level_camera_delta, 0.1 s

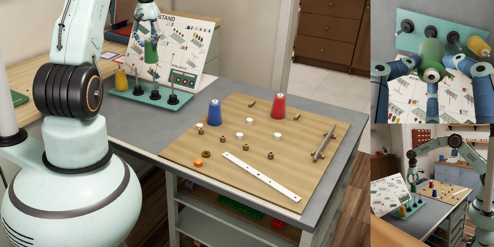R -143 459 1314, 1 100 0, -69 1 72, 35, tips 0 -26 146, 21 12 146, -23 14 146. Base. Camera 707, -1 53 85, 100 2 0

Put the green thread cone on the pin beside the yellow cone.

R454514526500500501485t500516493i481488490m518489491
